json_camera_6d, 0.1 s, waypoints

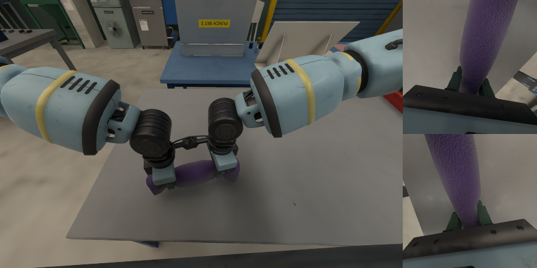R 51 110 458, 1 67 74, -25 -71 65, 31. L -95 136 436, 0 67 75, 24 72 -65, 33. Base. Head -3 48. Camera 476, 0 -67 -74
{"right": {"position": [0.051, 0.110, 0.458], "rotation": [-0.968, 0.193, -0.160, -0.250, -0.714, 0.653], "gripper": 0.031}, "left": {"position": [-0.095, 0.136, 0.436], "rotation": [0.971, -0.179, 0.161, 0.241, 0.725, -0.646], "gripper": 0.033}, "base": [0.000, 0.000, 0.000], "head": [-0.052, 0.840]}

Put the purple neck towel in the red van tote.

{"right": {"position": [0.051, 0.105, 0.456], "rotation": [-0.967, 0.195, -0.164, -0.254, -0.707, 0.660], "gripper": 0.029}, "left": {"position": [-0.095, 0.131, 0.435], "rotation": [0.969, -0.181, 0.165, 0.245, 0.718, -0.652], "gripper": 0.032}, "base": [0.001, 0.000, 0.000], "head": [-0.062, 0.840]}
